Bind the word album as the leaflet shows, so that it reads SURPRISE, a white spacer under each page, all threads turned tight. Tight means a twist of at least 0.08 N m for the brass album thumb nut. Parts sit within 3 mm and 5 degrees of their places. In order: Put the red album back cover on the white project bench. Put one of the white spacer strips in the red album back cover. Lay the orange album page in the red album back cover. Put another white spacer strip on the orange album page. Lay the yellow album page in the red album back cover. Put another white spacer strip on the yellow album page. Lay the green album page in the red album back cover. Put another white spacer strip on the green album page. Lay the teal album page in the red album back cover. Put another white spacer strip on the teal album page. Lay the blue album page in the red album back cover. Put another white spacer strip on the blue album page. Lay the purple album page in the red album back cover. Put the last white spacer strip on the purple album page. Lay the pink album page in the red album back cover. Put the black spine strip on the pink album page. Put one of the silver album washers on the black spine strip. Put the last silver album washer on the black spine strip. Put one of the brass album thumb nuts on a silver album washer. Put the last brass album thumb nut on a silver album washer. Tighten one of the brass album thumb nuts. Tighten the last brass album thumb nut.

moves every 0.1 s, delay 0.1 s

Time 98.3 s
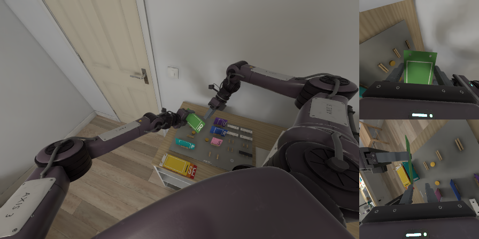C552 R542637360457586473561550561032e600554312 L515644367560557556548418532079e425577274 E474552

R555529495509489491500 L486517460484490510500
R555529495509489490500 L485519458482489512500
R556529496510489490500 L485519457482489512500
R556529496510489491500 L485519456482489511500
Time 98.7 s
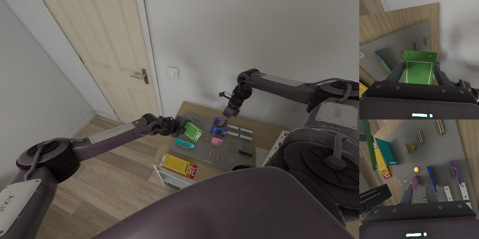C552 R566649359473594479555533577032e606555307 L509650351544575548552434555079e420575274 E474552

R555528495510489490500 L484519455481489511500e512500505
R555528495510489490500 L484518455481489512500e516500506
R553528496509489491500 L485518454482489512500e519502506
R550529497509490491500 L485518454482489512500e520506504
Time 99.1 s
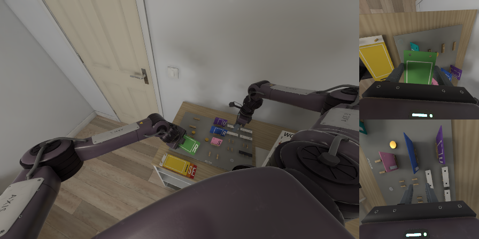C552 R591662358489599490544514589032e610555301 L502658332524592531549461578079e422575275 E474552

R538527497508493493500 L484518456482489511500e520508503
R520523497504496496500 L482519458482490511500e519502505
R506516498 L480518469486492508500e513497505
R500508500501500500500 L480514487493495504500
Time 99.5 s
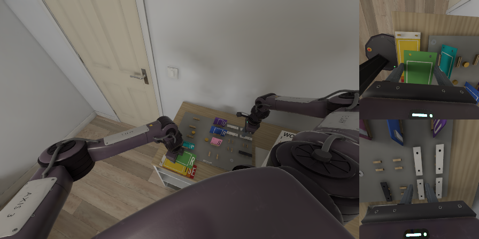C552 R607675357500600499534501594032e611556300 L495666314504600508539491591079e428577276 E474551

L484509498497498502500
R499499498 L491505499
hold
R500499498 L500500498
